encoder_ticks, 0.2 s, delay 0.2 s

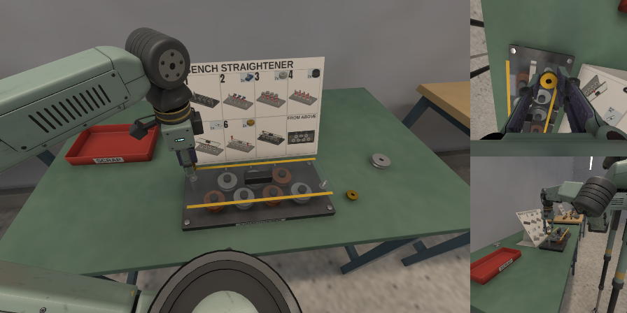R joints -84 112 65 129 58 94 -150, 540 66 134, 0 0 -100, 99 16 0, 28. Torso joints 620. Base. Head -7 49. Camera 233 -10 497, 66 -8 -75, -12 -99 0
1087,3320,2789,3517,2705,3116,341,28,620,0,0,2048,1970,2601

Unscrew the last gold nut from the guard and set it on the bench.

1092,3213,2843,3453,2824,3178,703,18,618,0,0,2048,1969,2601
